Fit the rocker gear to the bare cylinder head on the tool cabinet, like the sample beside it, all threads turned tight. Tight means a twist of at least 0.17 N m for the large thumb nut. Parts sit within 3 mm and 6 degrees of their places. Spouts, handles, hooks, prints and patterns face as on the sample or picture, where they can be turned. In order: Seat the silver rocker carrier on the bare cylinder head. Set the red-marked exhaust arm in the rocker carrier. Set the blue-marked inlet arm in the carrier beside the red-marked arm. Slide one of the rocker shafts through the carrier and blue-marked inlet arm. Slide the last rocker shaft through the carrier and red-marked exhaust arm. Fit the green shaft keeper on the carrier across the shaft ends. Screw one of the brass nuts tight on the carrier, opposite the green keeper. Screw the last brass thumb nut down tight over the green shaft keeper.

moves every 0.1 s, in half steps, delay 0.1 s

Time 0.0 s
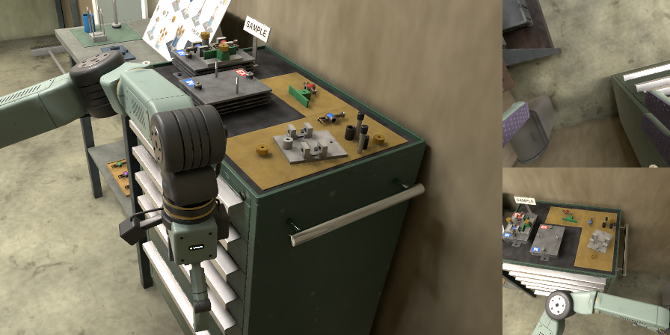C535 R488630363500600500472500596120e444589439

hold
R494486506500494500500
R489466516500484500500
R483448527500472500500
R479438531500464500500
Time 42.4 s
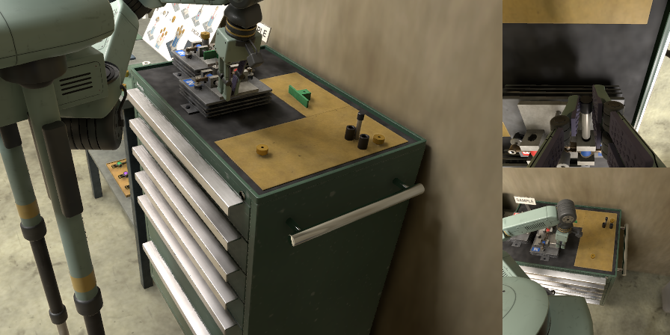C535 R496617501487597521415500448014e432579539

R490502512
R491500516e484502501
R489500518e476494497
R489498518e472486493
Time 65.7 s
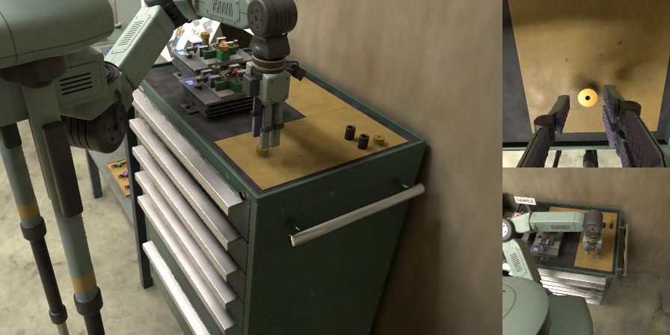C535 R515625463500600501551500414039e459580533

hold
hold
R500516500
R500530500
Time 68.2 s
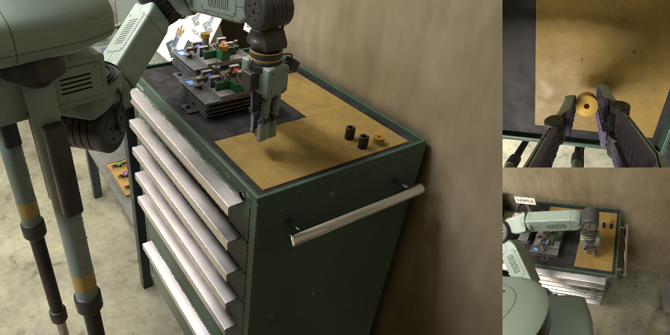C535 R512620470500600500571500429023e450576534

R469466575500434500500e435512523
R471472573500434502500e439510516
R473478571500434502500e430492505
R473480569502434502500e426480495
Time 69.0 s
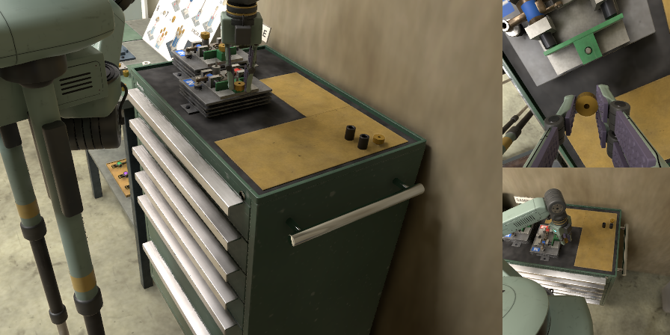C535 R500610499500600500598500517023e423574536

R473482567500434500500e458510500
R473484571500432502500e458500492
R471484573502434502500e453486480
R469486575502436500500e455488480
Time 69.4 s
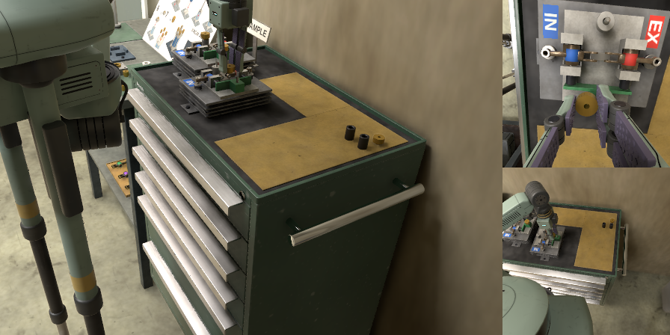C535 R494606515500600499577501564023e412573534

R467490581502436500500e460500490
R469498579500442500500e470514499
R476510559500458500500e478516503
R485518535502474502500e486510501
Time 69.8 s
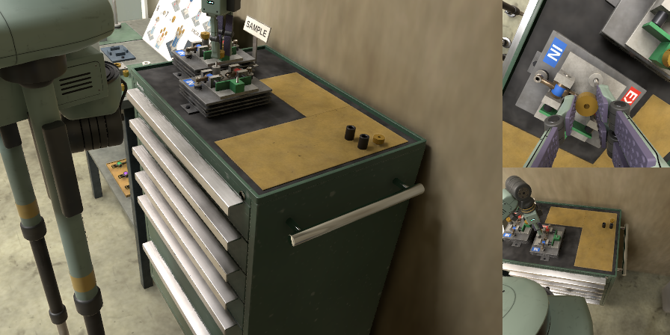C535 R487606533500600499539501592023e402575532

R495512516502488502500
hold
R500500500
hold
hold
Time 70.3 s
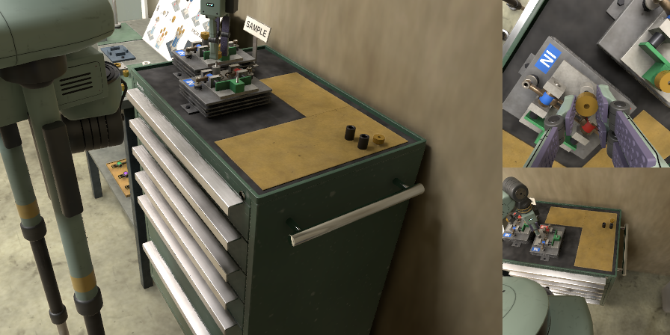C535 R486607535500600500534500594023e401575532

R500504500
R500508498
R500510500
R500510500
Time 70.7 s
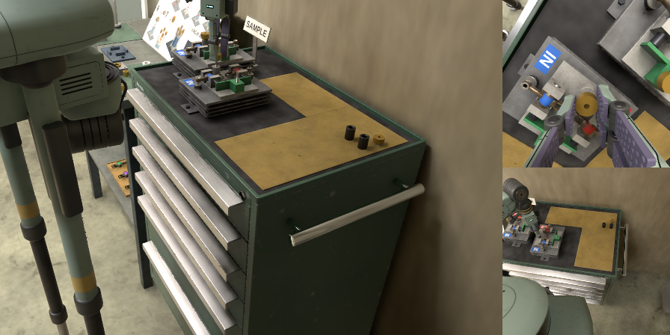C535 R486609535500600500534500594023e401576532

R500514500
R500518500
R500514500
hold
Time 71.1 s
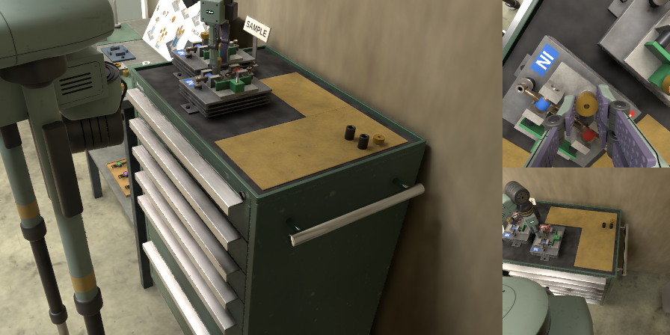C535 R486612535500600500534500594023e400577533

hold
R500504500500542500500
R500504500500586500500
R500504500500604500500e509532520
R500504500500604500500e504518510
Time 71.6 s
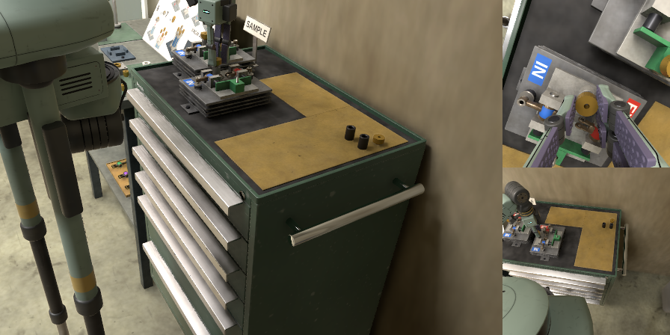C535 R486612535500600500561500579023e401581535

R502504500500604500500e502510506
R502504500500606500500e500504502
R502504500500606500500e502508504
R502504500500606500500e500504502
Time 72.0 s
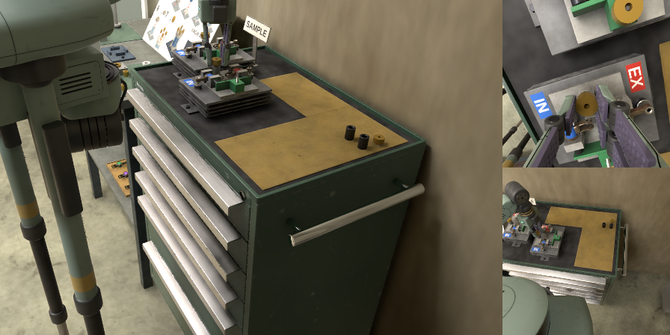C535 R486612535500600500599500513023e402583537

R502504500498606500500e496496498
R502504500500606500500e500504502
R502504498500606500500e500502500
R502504498498606500500e498496496
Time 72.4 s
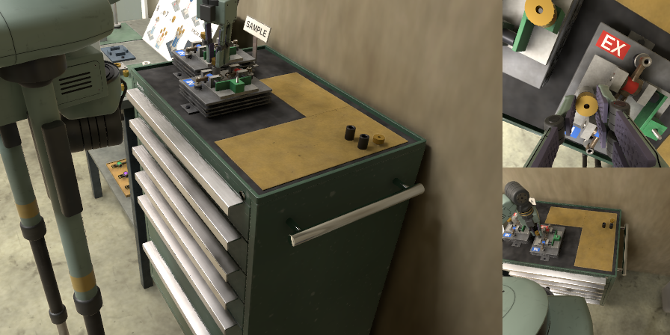C535 R486612535500600500580500439023e402583537

R502504498500606500500e500504502
R502504498500606500500e502502502
R502504498498604500500e502506504
R502502498500604500500e502506504
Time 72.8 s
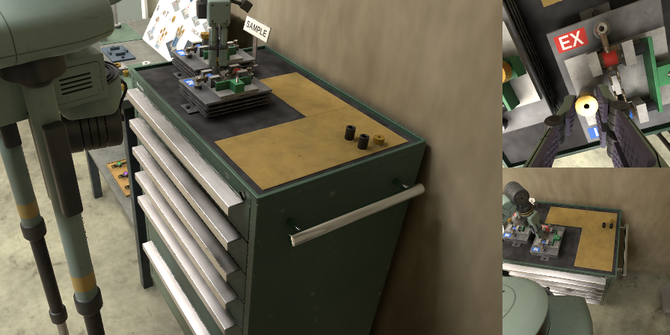C535 R486612535500600500513500401023e402583537

R502502498500606500500e500496498
R500502498500606500500e502500500
R500502498500604500500e502504502
R500502498500604502500e500492496
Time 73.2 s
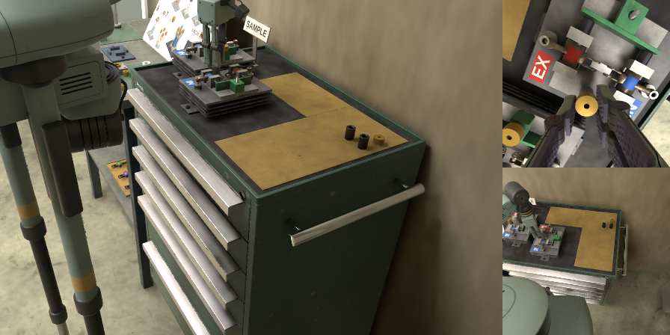C535 R486612535501600500439501421023e402584537

R500502498500606502500e502498500
R500502498500604500500e502504502
R500502498500606500500e500504502
R500502498500606502500e500500500
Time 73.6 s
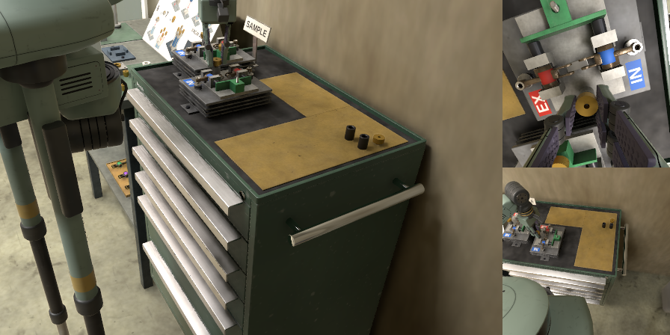C535 R486612535500600500400500496023e402584537

R500502498500606502500e500498500
R500502498500604500500e500500500
R500502498500604500500e504508504
R500502500500606502500e504508504
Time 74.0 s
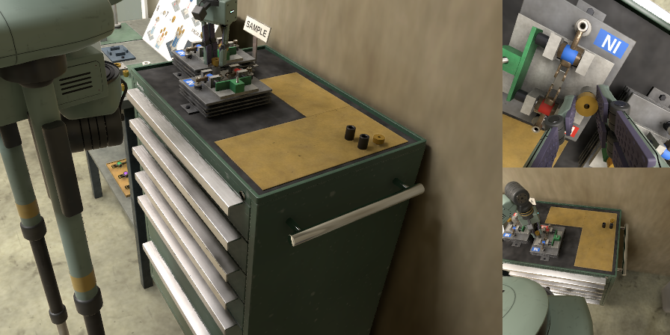C535 R486612535501600500426500567023e402584537

R500502500500606502500e506512508
R500502500500598500500
R500502500500562500500
hold
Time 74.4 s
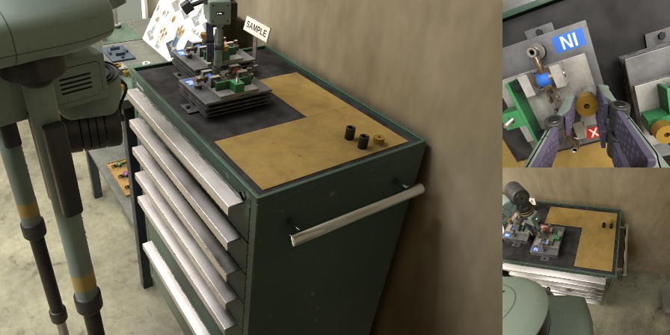C535 R486612535500600500490500600023e405589540

hold
hold
R500502500500494500510
R500502500500480500508e494484492
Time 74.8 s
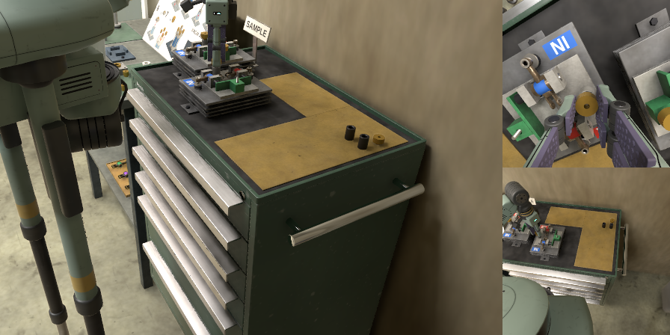C535 R486612535500600500493500600023e404589540

R500502500500444500500
R500500500500408500500
R500498500500392500500e481446467
R500498500500390500500
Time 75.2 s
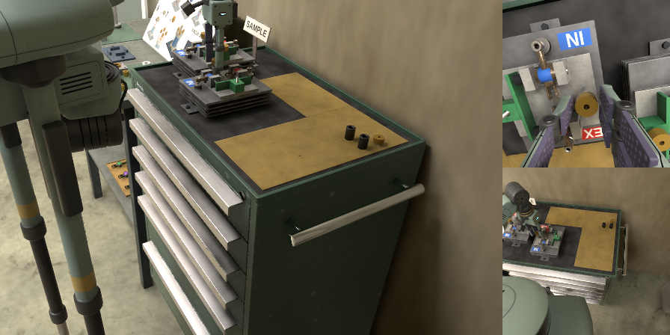C535 R486612535500600500446500584031e401580535

R500500500500392500500e491468480
R500500500500392500500e498492496
R500500500500390500500e498498498
R500500500500388500500e498500498
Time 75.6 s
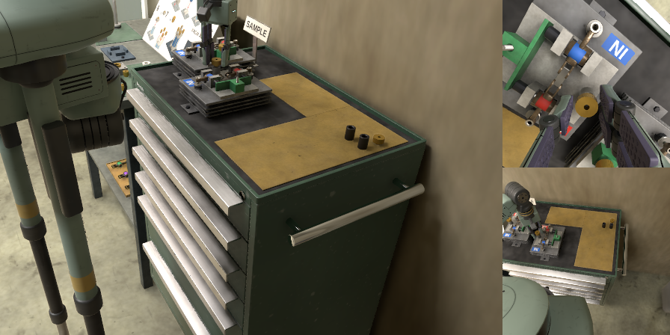C535 R486612535500600500402500517031e400576532

R500498500500390500500e500504502
R500500500500388500500e500506504
R500500502500392500500e500502502
R500500500500392500500e500500500
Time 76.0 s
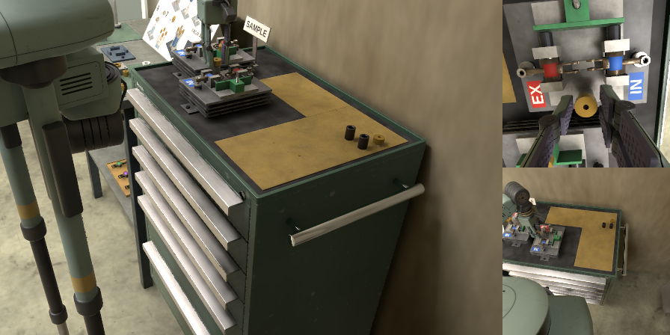C535 R486612535500600500415500447031e400576532

R500500500500390500500e500504502
R500500500500388500500e500504502
R500500500500388500500e500500500
R500500500500392500500e500498500
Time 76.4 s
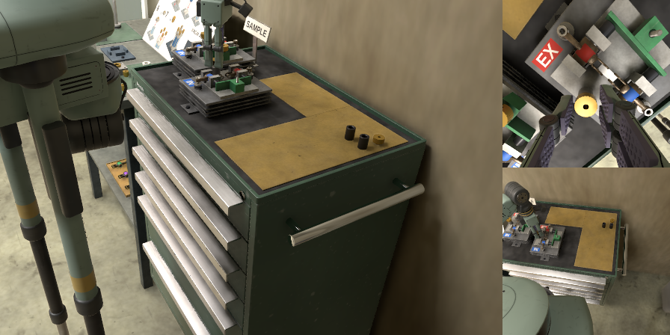C535 R486612535500600500483500401031e400577533

R500500500500392500500e502502502
R500500500500390500500e500496496
R500500500500390500500e498492494
R500500500500390500500e500500500
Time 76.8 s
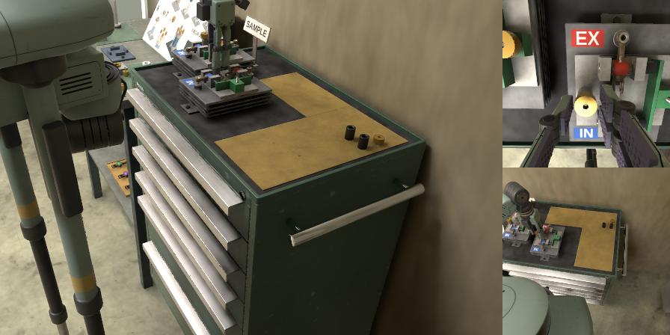C535 R486612535500600500561500421031e400576532

R500500500500388500500e502504504
R500502500500390500500e500500500
R500500500500388500500e500498498
R500500500500390500500e502502502
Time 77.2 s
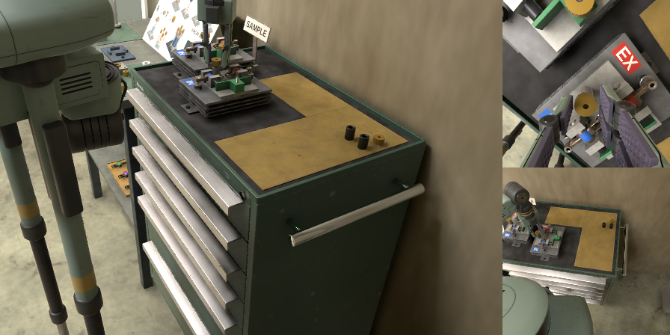C535 R486612535500600500600500492031e399576532

R500500500500390500500e502504504
R500500500500392500500e502500500
R500500500500392500500e502500500
R500500500500396500500e500496498
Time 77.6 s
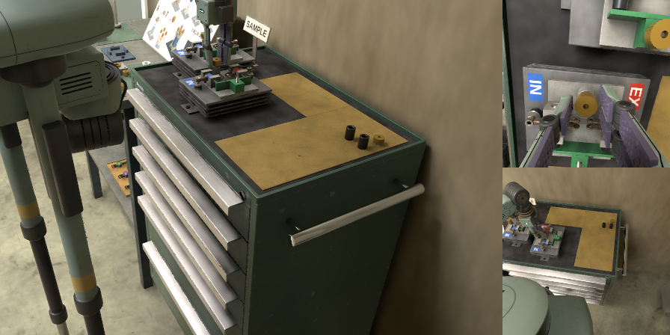C535 R486612535500600500565500576031e400576532

R500500500500436500500
R500500500500478500500
hold
hold
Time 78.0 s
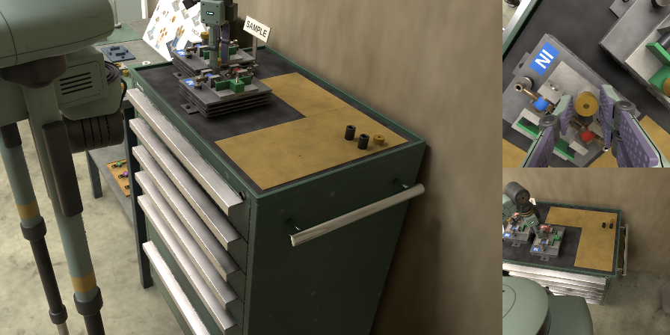C535 R486612535500600500531500595031e399575531

R500500500500508500484
R500500500500520500500
R500500500500556500500
R500500500500592500500e517550531
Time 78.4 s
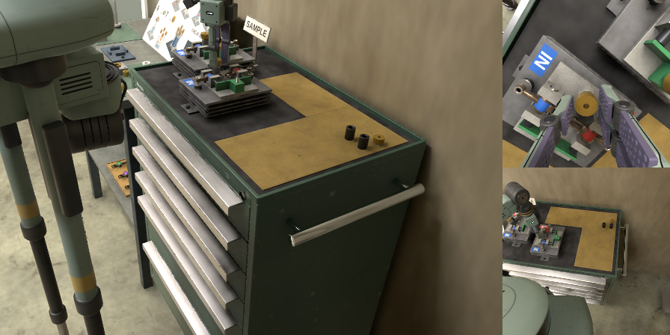C535 R486612535500600500543500590025e400578533

R500500500500606500500e515540525
R500500500500610500500e511526516
R500500500500612500500e504508506
R502500500500610500500e500496498
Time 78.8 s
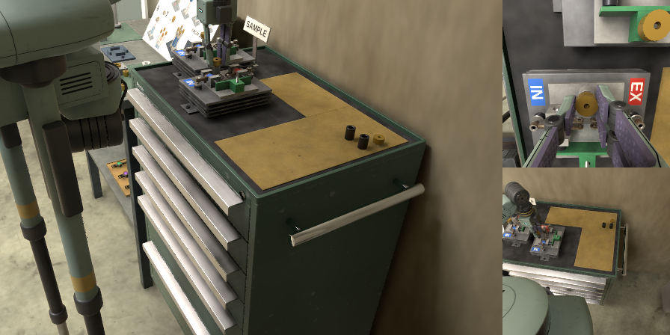C535 R486612535500600500595500533023e402584537

R502500500500612500500e500496498
R502500500500608500500e500500500
R502500500500610500500e498494496
R502500500500612500500e502502502
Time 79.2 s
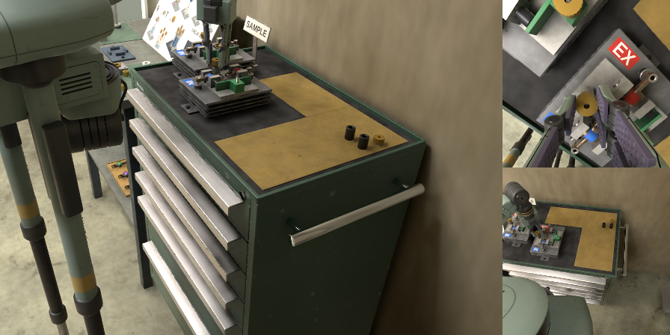C535 R486612535500600500592500462023e402584537

R502500500500612500500e504506504
R502500500500610500500e500496498
R502500500500610500500e498492496
R502500498500612500500e502502502
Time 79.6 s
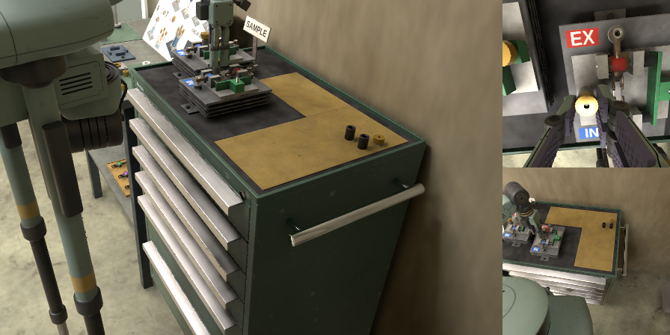C535 R486612535500600500522500403023e402583537

R502500498500610500500e502502502
R502500498500610500500e500496498
R502500498500610500500e500500500
R502500498500608500500e502500500
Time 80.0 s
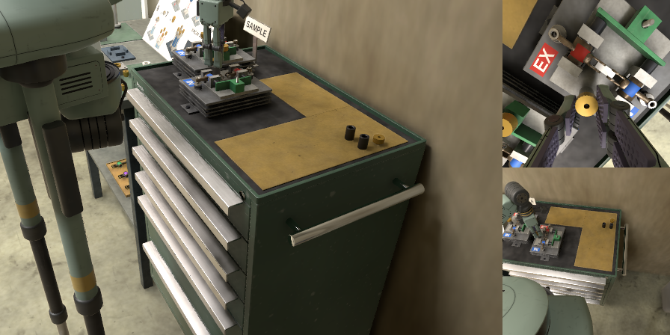C535 R486612535500600500451500413023e402583537

R500500498500612500500e500500500
R500500498500610500500e500502502
R500500498500610500500e500500500
R500500498500610500500e498494496
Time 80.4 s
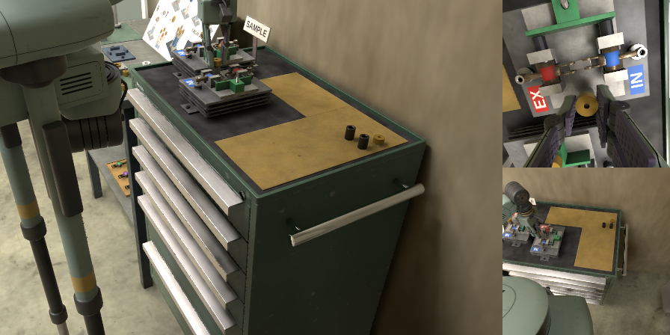C535 R486612535500600500403500477023e402584537

R500500498500612500500e502504502
R500498498500612500500e502506504
R500498498500608500500e498496498
R500498498500612500500e504510506
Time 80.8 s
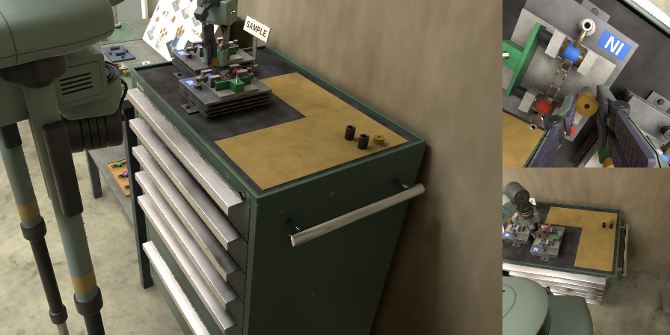C535 R486612535500600500424500565023e402584537

R500498500500610500500e506518510
R500498500500602500500e506514508
R500498500500562500500
R500498500500524500500
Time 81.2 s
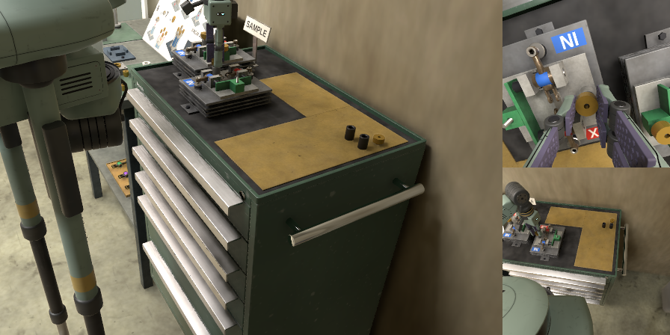C535 R486612535500600500483500599023e403587539

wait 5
R500496500
hold
hold
R500496500500494500510
R500496500500480500508
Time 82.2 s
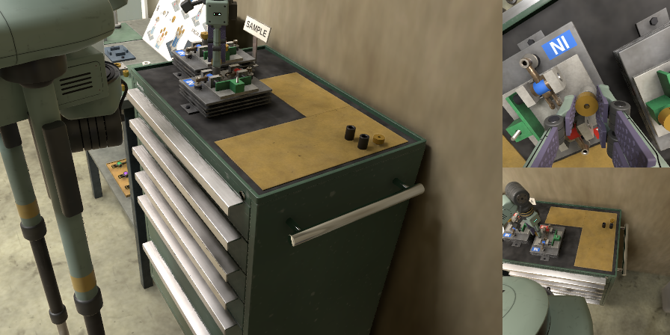C535 R486612535500600500494500600023e404587539

R500496500500444500500e487468482
R500500500500408500500
R500500500500394500500e481446467
R500500500500392500500e487462474
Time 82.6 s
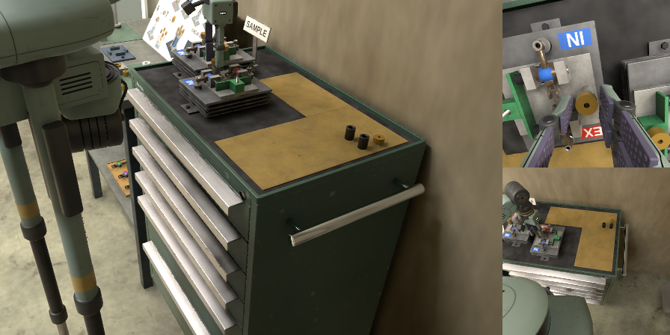C535 R486612535500600500446500584031e401578534

R498500500500390500500e494484488
R500500500498390498500e496498498
R500500500500392498500e500504502
R500500500500392500500e502506504
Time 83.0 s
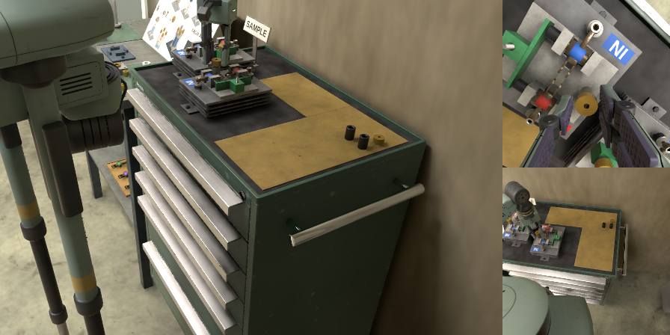C535 R486612535500600500401500516031e400576533

R500500500500392500500e500494496
R500500500500390500500e498492496
R500500500500388500500e500500500
R500500500500392500500e500500500
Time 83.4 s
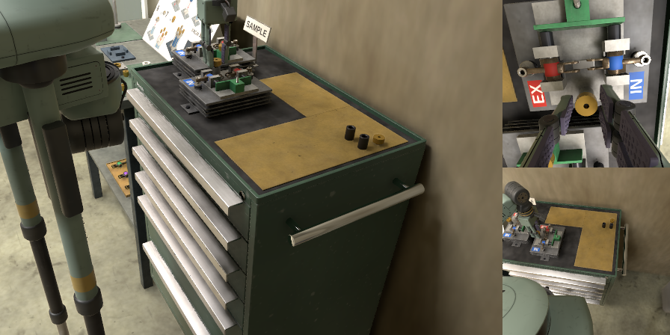C535 R486612535500600500415500447031e400576532

R500500500500388500500e500498498
R500500500500390500500e500502502
R500500500500390500500e500506504
R500500500500390500500e500500500
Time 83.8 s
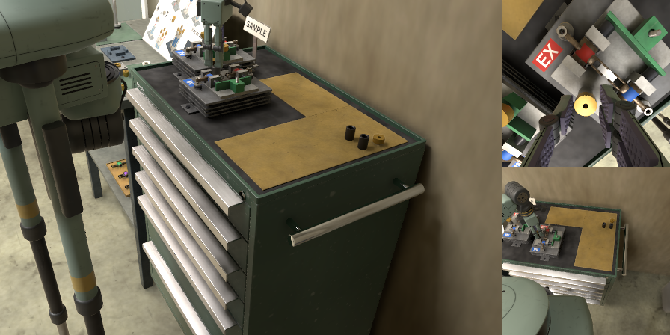C535 R486612535500600500493500400031e400576532

R500500500500390500500e498498498
R500500500500392500500e500504502
R500500500500390500500e500506504
R500500500500390500500e500500500
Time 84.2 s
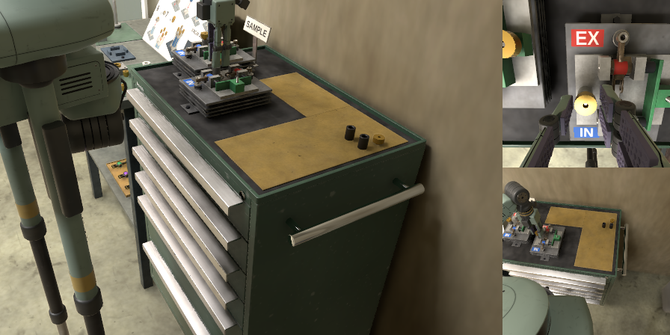C535 R486612535500600500561500421031e400576532

R500500500500390500500e500498498
R500500500500390500500e500504502
R500500502500388500500e502506504
R500500500500390500500e498494496
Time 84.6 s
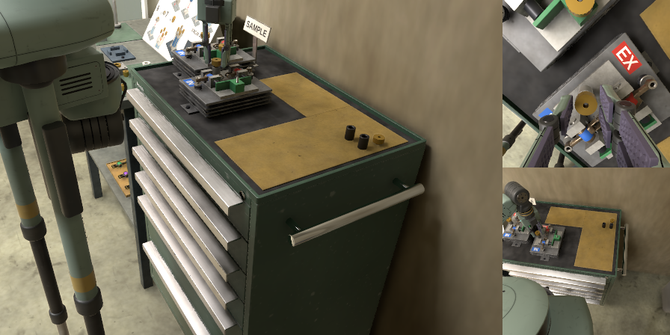C535 R486612535500600500600500492031e400576533

R500500500500392500500e498494496
R500500500500392500500e500498500
R500500500500390500500e500498498
R500500500500396500500e500498498
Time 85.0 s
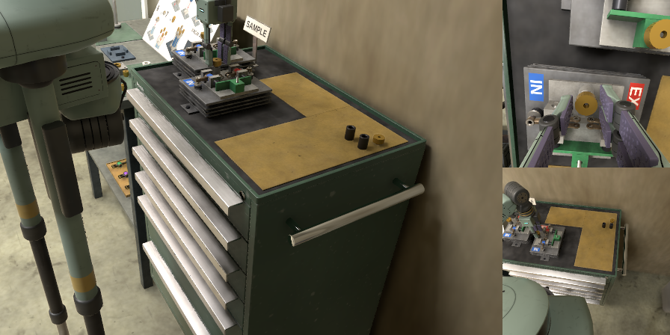C535 R486612535500600500565500576031e399576532

R500500500500436500500e502502502
hold
hold
R500500500500500500500
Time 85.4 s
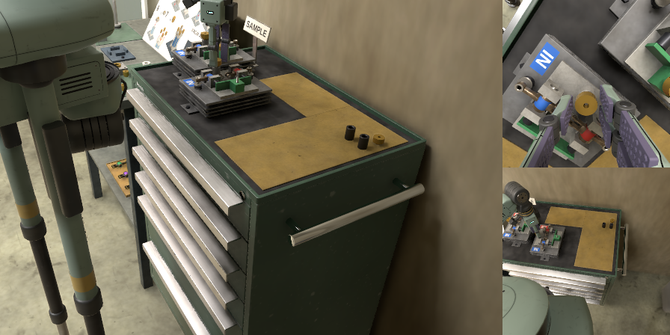C535 R486612535500600500532500595031e400576532

hold
R500500500500502500484
R500500500500506500500
R500500500500518500500
R500500500500556500500
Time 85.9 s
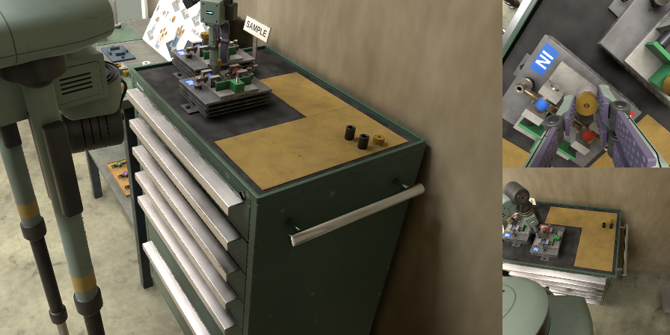C535 R486612535500600500535500594024e400576532

R500500500500592500500
R500500500500608500500e513538524
R500500500500610500500e508520512
R500500500500610500500e502504502
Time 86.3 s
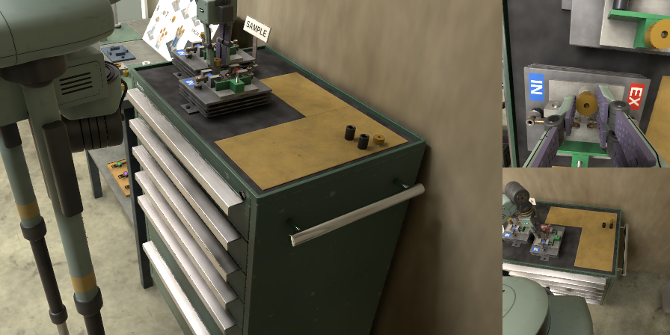C535 R486612535500600500591500542023e402584537

R500500500500610500500e498494496
R502500500500612500500e502502502
R502500500500612500500e504506504
R502500500500608500500e500496498
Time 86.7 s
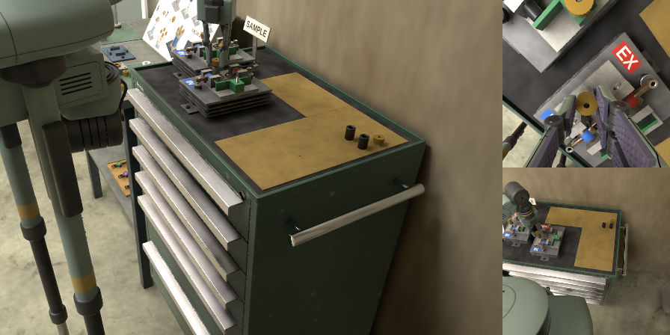C535 R486612535500600500592500461023e402584537

R502500500500612500500e498492496
R502500500500612500500e502502502
R502500500500612500500e502502502
R502500500500610500500e500496498
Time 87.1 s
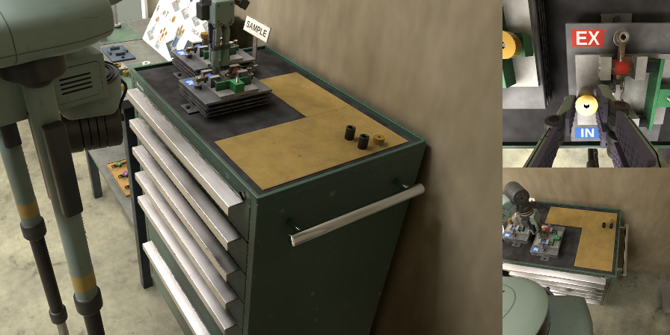C535 R486612535500600500533500405023e402584537

R502500500500610500500e500500500
R502500498500610500500e502500500
R502500498500612500500e500492496
R502498498500610500500e502502502
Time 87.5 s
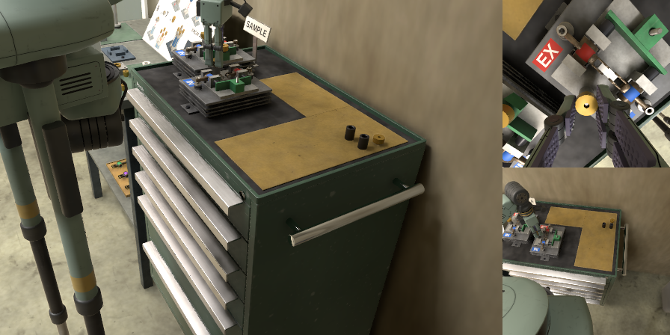C535 R486612535500600500462500407023e402584537

R500498498500612500500e502506504
R500498498500610500500e500496498
R500498498500610500500e498492496
R500498498500610500500e502504502
